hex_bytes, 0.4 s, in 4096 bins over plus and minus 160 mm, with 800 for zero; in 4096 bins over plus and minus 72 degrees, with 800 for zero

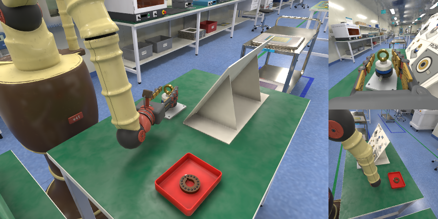R -1 388 719, 39 -1 92, 92 1 -39, 57. Camera 486, -2 55 84, 100 3 0

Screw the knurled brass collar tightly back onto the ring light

8087F98028017C58028BC
